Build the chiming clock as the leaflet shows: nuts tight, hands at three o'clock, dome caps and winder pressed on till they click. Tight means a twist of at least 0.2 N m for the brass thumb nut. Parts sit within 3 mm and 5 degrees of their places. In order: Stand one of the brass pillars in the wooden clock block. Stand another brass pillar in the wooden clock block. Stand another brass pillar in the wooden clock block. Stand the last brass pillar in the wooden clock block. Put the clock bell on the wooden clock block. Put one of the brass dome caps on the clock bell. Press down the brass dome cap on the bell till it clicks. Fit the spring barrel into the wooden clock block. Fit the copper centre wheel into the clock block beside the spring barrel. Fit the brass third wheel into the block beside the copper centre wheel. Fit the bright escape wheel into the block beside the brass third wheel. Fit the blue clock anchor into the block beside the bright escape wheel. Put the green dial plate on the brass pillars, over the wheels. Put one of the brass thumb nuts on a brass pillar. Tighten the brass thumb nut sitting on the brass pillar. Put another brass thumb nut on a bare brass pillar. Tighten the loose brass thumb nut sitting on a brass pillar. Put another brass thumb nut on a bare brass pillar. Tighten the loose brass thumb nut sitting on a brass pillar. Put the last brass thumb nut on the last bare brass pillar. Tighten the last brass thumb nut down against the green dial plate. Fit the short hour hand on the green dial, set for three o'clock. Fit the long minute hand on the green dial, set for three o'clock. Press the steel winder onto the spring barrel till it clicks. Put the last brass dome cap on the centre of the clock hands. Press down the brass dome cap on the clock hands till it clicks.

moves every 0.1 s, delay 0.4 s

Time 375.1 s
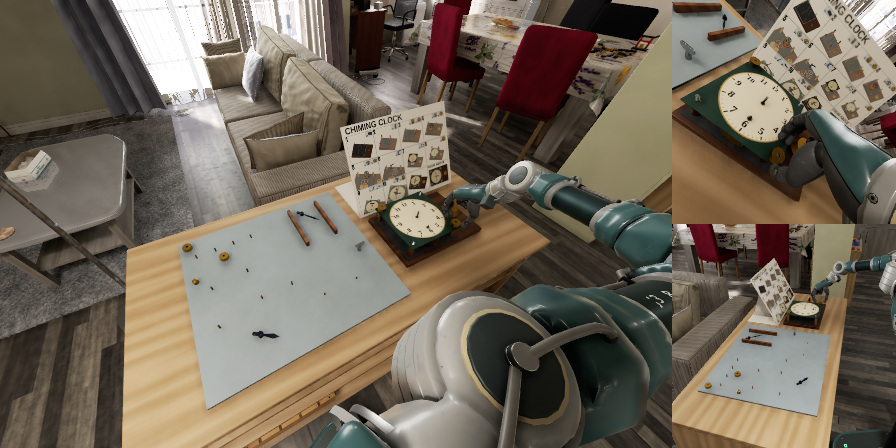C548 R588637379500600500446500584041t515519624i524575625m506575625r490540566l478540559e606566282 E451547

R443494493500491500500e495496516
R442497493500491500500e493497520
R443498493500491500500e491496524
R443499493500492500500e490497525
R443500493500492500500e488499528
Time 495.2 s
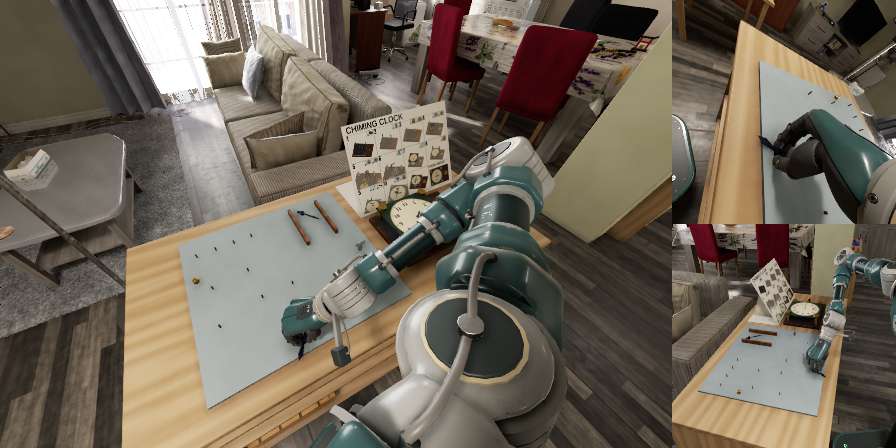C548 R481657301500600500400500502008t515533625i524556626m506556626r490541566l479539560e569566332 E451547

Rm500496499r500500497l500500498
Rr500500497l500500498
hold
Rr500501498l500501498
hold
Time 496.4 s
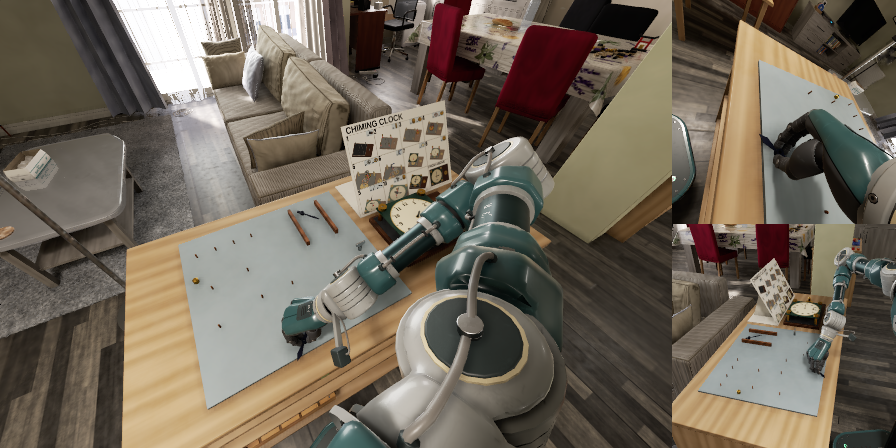C548 R481657301500600500400500503006t515535624i523557626m507555626r490541558l478540553e569566332 E451547

R510492518500514500500
R513491523500517500500
R514491526500520500500
R514491525500520500500
R515493525501520500500
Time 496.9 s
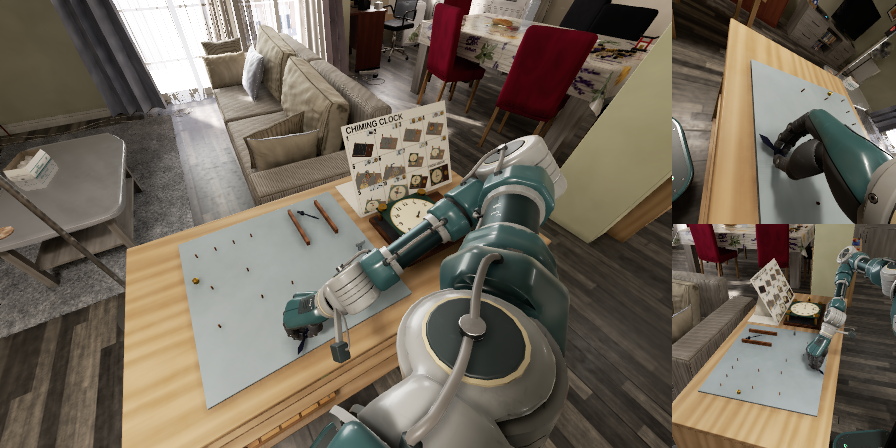C548 R483654304500600500400500509006t515535624i523557626m507555626r490541558l478540553e573564330 E451547

R516494524501520500500
R516494523501520500500
R516495522500520500500
R516496520500520500500
R517497520500520499500
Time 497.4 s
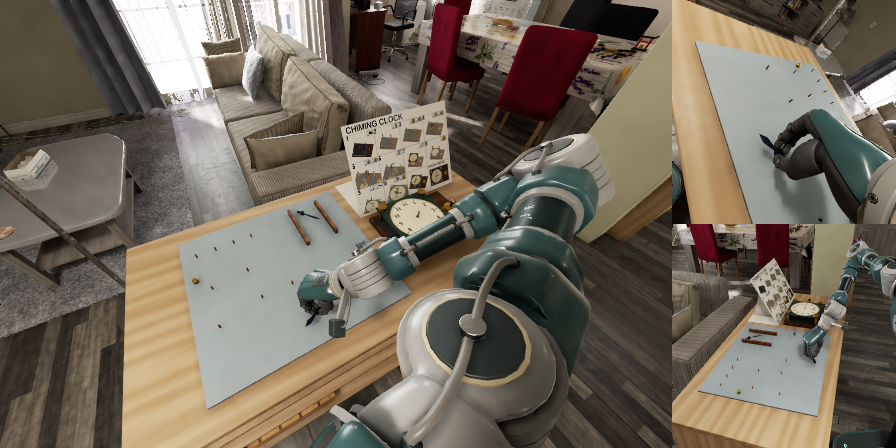C548 R489650316500600499407500538006t515535624i523557626m507555626r490541558l478540553e582560323 E451547

R517496520501520499500
R517496520501520499500
R517495519501519500500
R518494519500519500500e512506487
R518493518500520500500
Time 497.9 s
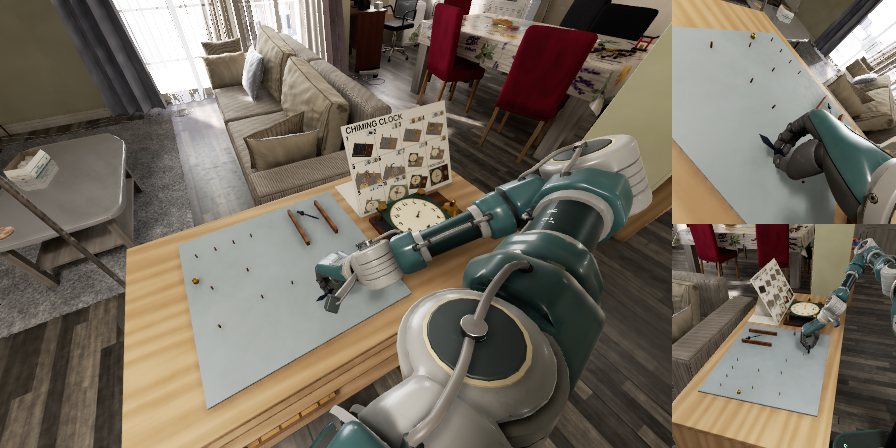C548 R498647327500600499427500568006t515535624i523557626m507555626r490541558l478540553e587557317 E451547

R518493518500520500500
R518492518501520499500
R519492518500520499500
R518491517500520500500
R519490517500520500500
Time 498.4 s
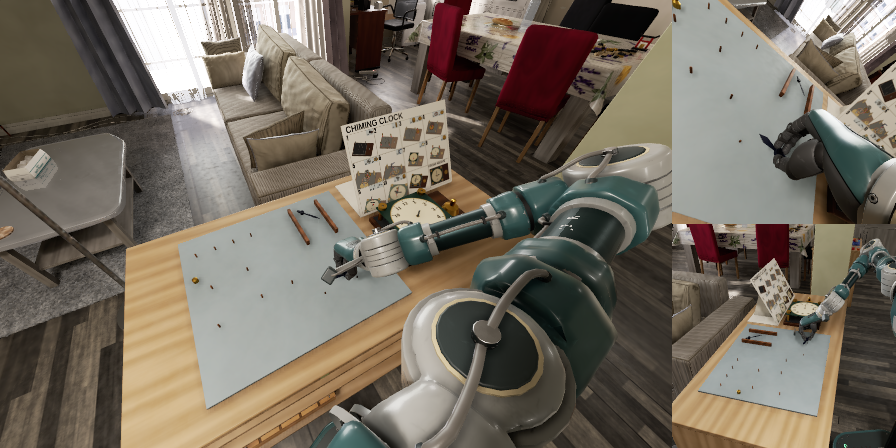C548 R508644339500600500458500591006t515535624i523557626m507555626r490541558l478540553e592557312 E451547

R519489517501519499500
R519490517501519499500
R519490517500520499500
R519490516500520500500
R519490517500520500500
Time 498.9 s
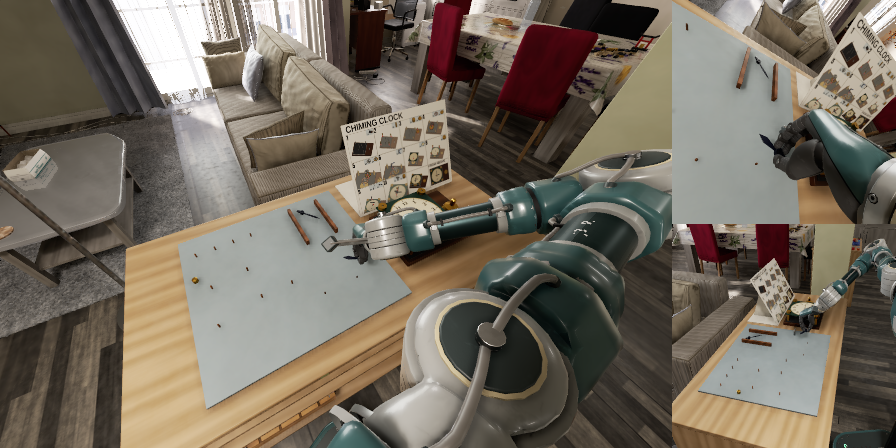C548 R517640348499600499492501600006t515535624i523557626m507555626r490541558l478540553e594557309 E451547

R519490516501520499500
R519490516501520499500
R519491516500519499500
R519491516500519500500
R519492516500520500500
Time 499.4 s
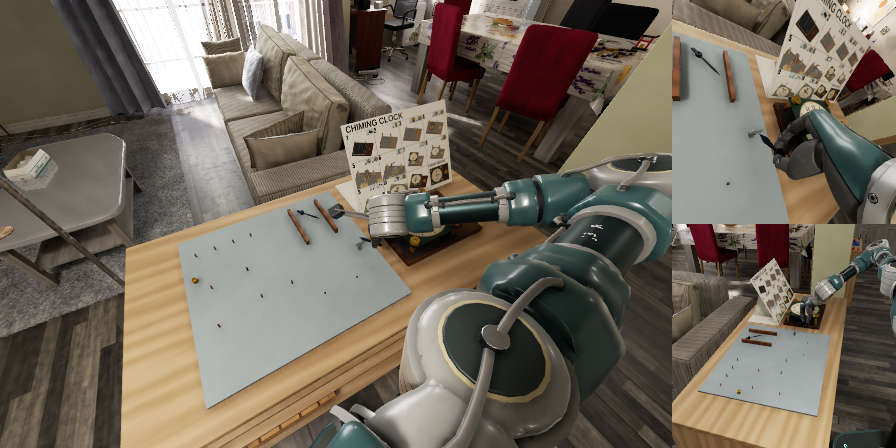C548 R527635356499600500523500597006t515535624i523557626m507555626r490541558l478540553e595557308 E451547

R519493516500520499500
R519494516500520499500
R520495516501520499500
R520496516501520500500
R519497515500519500500
